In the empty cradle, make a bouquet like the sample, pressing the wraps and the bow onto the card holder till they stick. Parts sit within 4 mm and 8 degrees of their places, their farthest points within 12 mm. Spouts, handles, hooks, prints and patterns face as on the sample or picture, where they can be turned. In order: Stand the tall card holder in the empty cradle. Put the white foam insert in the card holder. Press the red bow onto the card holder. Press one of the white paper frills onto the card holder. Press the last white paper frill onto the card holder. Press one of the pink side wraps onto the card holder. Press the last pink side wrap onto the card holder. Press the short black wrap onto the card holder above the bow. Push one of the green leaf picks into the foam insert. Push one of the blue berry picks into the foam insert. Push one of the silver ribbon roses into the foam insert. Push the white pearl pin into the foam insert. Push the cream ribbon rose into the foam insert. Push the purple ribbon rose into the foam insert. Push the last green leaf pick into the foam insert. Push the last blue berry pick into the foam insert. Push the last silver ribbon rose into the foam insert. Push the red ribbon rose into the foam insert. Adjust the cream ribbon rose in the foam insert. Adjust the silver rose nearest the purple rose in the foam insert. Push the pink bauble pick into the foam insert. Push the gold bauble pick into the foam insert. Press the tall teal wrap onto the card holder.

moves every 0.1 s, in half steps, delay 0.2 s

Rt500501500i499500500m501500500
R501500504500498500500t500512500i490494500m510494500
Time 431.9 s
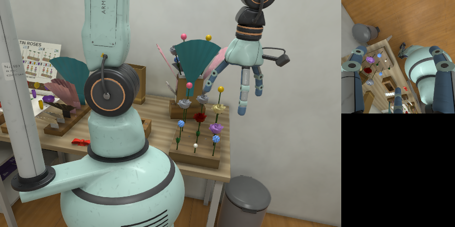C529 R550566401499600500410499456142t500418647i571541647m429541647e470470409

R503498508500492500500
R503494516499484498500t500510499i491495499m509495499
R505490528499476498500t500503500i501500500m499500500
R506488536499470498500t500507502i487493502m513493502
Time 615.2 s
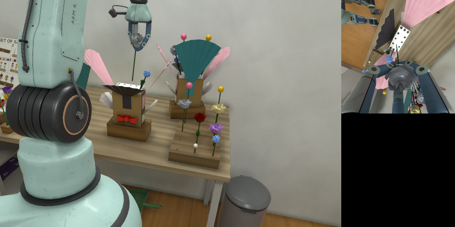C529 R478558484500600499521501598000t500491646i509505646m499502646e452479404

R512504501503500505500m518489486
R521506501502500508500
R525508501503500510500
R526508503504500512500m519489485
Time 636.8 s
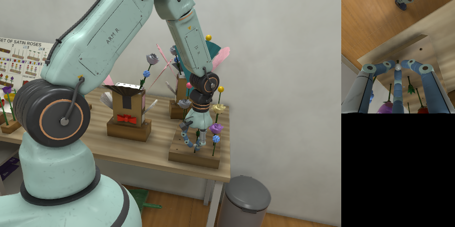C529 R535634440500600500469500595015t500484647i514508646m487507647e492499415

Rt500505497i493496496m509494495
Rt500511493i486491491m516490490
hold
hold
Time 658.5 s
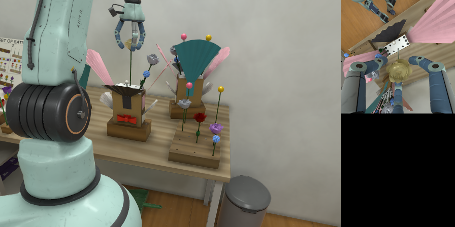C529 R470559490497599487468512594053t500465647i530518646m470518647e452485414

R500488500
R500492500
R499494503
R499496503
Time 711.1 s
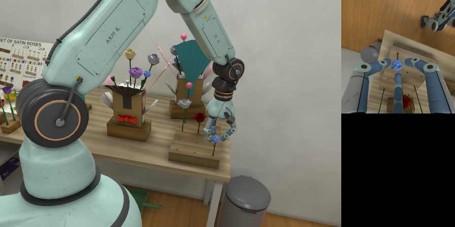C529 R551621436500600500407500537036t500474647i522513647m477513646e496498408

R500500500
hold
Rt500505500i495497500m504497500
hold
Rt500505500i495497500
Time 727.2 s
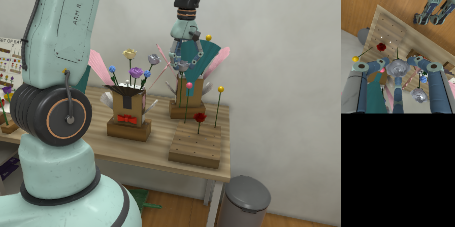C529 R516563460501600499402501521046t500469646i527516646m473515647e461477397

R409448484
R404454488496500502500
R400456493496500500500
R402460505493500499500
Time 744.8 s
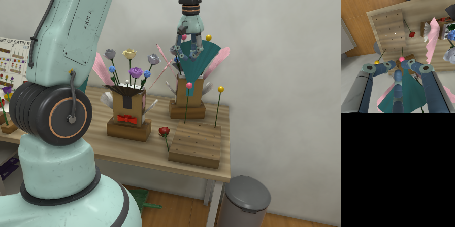C529 R526563477510599503442503581015t500485646i514508645m486507645e468484408

R508522476507538496500t500495503
R507524474507538496500
R506524472506536499500t500497501i503502502m497502502
R506522472506536499500
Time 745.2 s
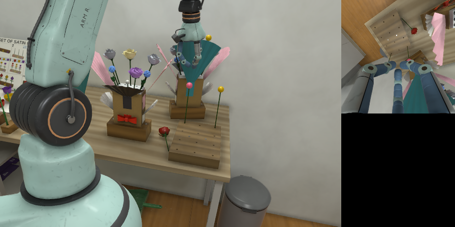C529 R528568472513599505467500594012t500485646i512507645m488507645e467482405

R506522472506536499500
R508524471508536498500
R507524470508536498500
R506524468508536498500
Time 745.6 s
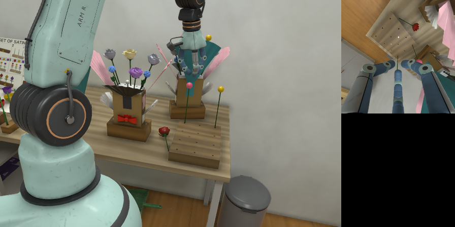C529 R529574466516599506494495600016t500484646i514508647m486508646e465480402

R504526469506536499500
R506526468506536499500
R508526467506536499500
R507528465508538498500
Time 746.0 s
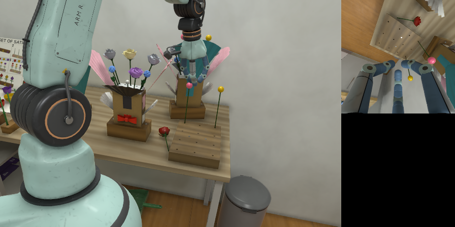C529 R531579459519598507521489597016t500484646i514508647m486508646e464479399

R507528465508536498500
R506530463507536501500
R507532465507536501500
R506534468507536501500
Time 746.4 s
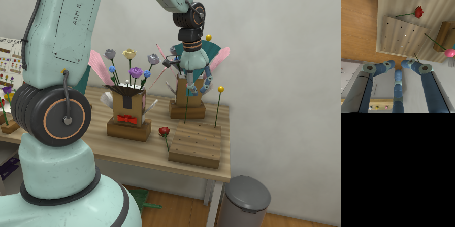C529 R532585451522597507547483587016t500484646i514508647m486508646e464478397

R505534470507536501500
R503534476509538500500
R502536481509536500500
R499536485509536500500
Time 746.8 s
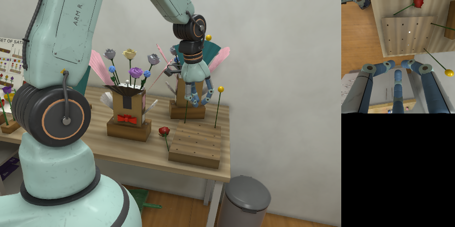C529 R534593444523597507569479569016t500484646i514508647m486508646e466478397

R498536492511536499500
R494538496512534501500
R490538503512534501500
R488538506513534500500
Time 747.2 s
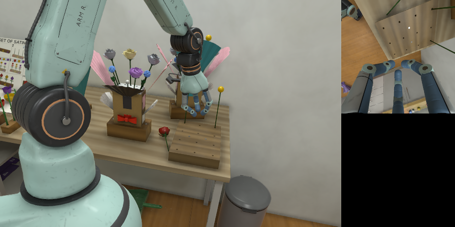C529 R533601442525596507585474546016t500484646i514508647m486508646e468479399

R487536509516534501500
R484534513516534501500
R483534515516534501500
R480536517517532503500
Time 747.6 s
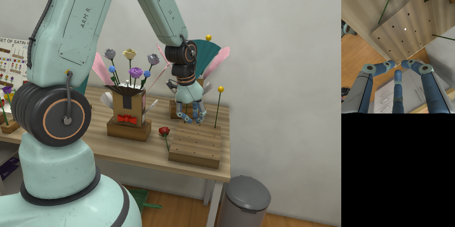C529 R531609443527596511594471519016t500484646i514508647m486508646e470481402

R478534518520532503500
R474532520520532503500
R474530520518532504500
R472532521519532506500
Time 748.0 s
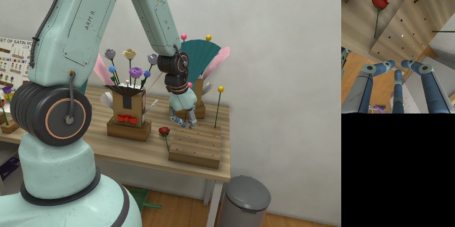C529 R526616447529594516596472491016t500484646i514508647m486508646e471484407

R471532522519532506500
R467530523520532508500
R464530523520530508500
R464530523521528510500
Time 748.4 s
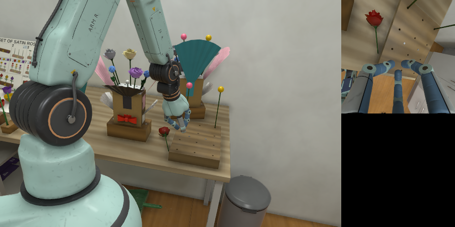C529 R520623452530593522591479465016t500484646i514508647m486508646e472487412

R464530523522530511500
R464530523522530511500
R463530521520528512500
R465530520518526513500
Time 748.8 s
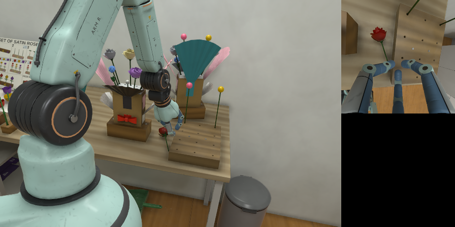C529 R513630457529591530581493442016t500484646i514508647m486508646e472491417

R472528516514520511500
R480524514512514510500
R489518510508510507500
R495516507506506504500
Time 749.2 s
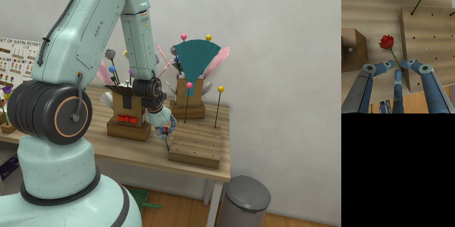C529 R506636461527589535570507429016t500484646i514508647m486508646e471496423

R498512505
hold
R500502500500500500500
hold
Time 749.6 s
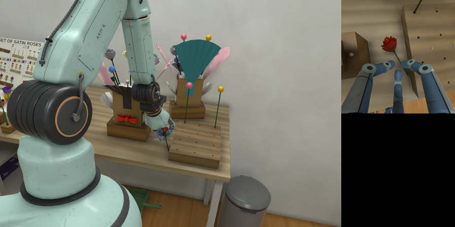C529 R505639463526589538567511427016t500484646i514508647m486508646e472499426

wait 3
R501502502
R502506504499500503500
R502512508498500505500
R505516511497500508500
R506520512498498510500
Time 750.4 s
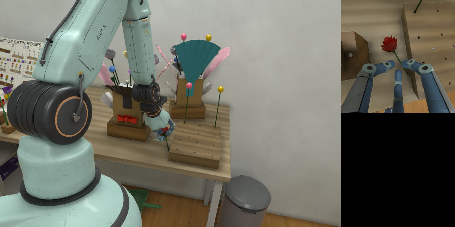C529 R505640463526589537567512427016t500484646i514508647m486508646e473499427

R505522511497498508500
R505520509498500505500
R504516507499500503500
R503514505
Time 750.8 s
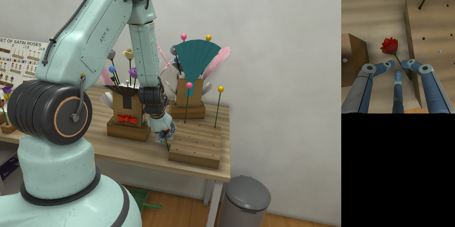C529 R506643465520591536567514427016t500484646i514508647m486508646e476503429

R503512505
R502510504
R502506504
hold
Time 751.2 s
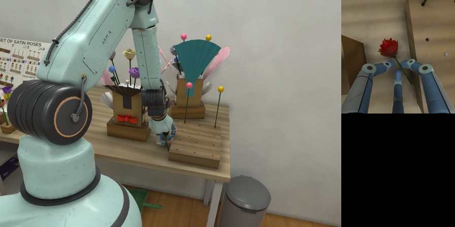C529 R507647467519592535566515427016t500484646i514508647m486508646e477506431

hold
Ri502502501
hold
R500502500
R501504502
R501508502i503503501
hold
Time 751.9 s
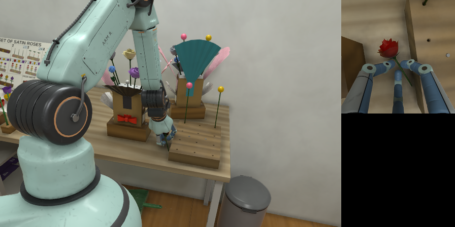C529 R507648467519592535566515427015t500484646i513507646m486508646e478506431

hold
Ri503504501
Rm498501501
Rt500505500i498500501m503498501
Ri497499501
Rt500505500i496499500m503498500
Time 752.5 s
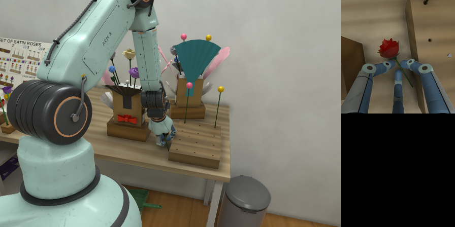C529 R507649467519591535567514427015t500484646i514507646m487508646e478507432

Rt500505500i495498500m504497500
Rt500505500i499500500m504498500
Rt500499500m504498500
Rm505498500
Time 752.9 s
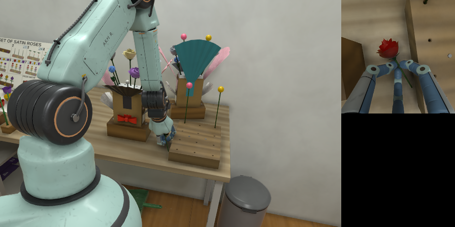C529 R507649468519592535566515427007t500489647i511506647m490505646e478507432

Rt500505498i492496496m505498497
Rt500510496i487493494m509495494
Rt500513494i483491490m513493490
hold
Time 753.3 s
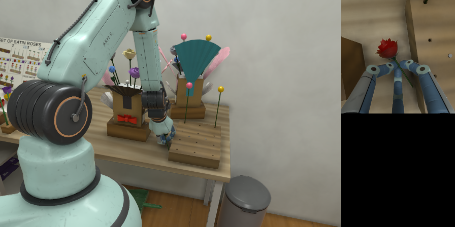C529 R507649468519592535566515427002t500491647i511506647m494503647e478507432

Rt500508496i490494494m510494494
hold
hold
R500496500498500501500t500506496i492496495m508495494
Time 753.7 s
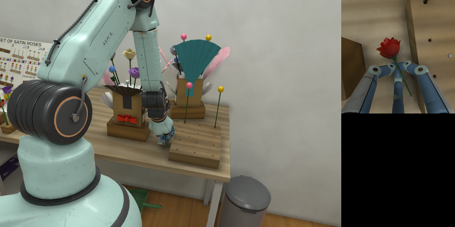C529 R507649468519592535566515427000t500493646i507503645m495504646e478507432

R499494498496500500500t500500498i498499498m502498497
Rt500494500i504503500m495502500
Rt500492501i507505501m492504501
hold
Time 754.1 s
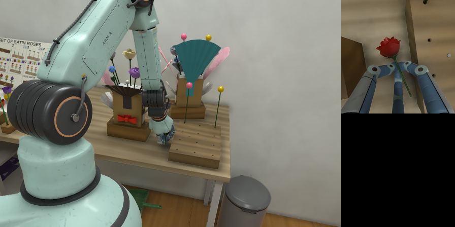C529 R507648467519592534566513426000t500492645i507503645m494504645e477507431

hold
hold
Ri502501501
hold
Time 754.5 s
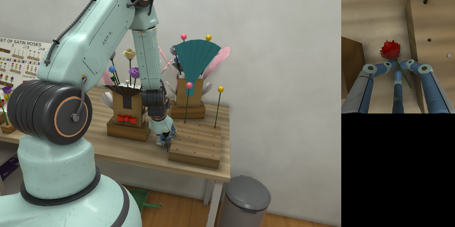C529 R507648467519592534566513426013t500485646i512507646m487507646e477506431

hold
Rt500504500i497499501m504498500
hold
Rt500504500i496498500m504498500
Rt500502499i496498498m503498498
Rt500503498i494496496m505497497
hold
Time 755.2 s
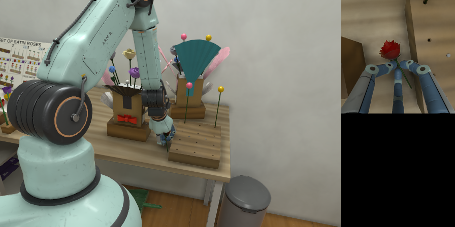C529 R507648467519592534566513426008t500489646i511506647m489506647e477506431

Rt500504499i494497497m505498498
Rt500503499
Rm504500499
Ri494496497
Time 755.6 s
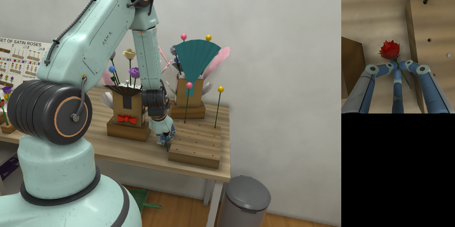C529 R507648467519592534566513426005t500490645i510505646m490504645e477506431

hold
hold
R499496498
R499492498
